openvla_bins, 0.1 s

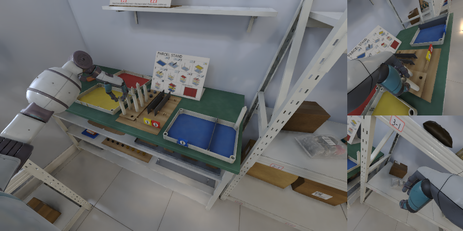R 650 74 258, 0 73 68, 39 -63 67, 28, tips 21 34 153, 30 82 155, 6 82 155. L -317 -101 789, 0 74 67, -92 26 -28, 14, tips 21 -39 153, 34 -74 154, 9 -74 154. Base. Head 23 42. Camera 595, 0 -74 -67

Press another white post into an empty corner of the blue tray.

128 128 128 128 128 128 60 128 128 128 128 128 128 128 128 128 131 123 121 128 128 128 0 129 122 125 127 131 127 128 131 126 128 128 128 128 128
